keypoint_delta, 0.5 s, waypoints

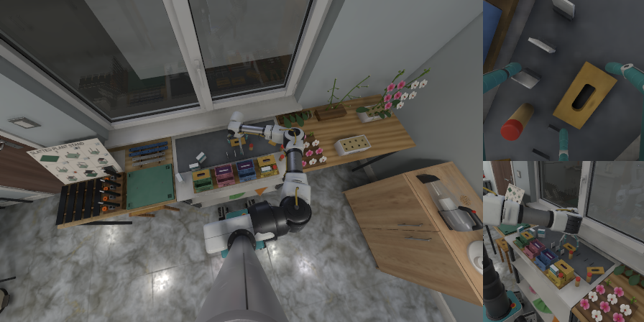R -22 1120 568, 2 100 -8, -23 8 97, 145, tips 0 -79 200, 68 39 200, -68 39 200. Base. Camera 1930, 0 93 36, 100 0 0

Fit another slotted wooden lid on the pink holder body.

R500515500500499496498500505t500500500i500500500m500500500 B500500500
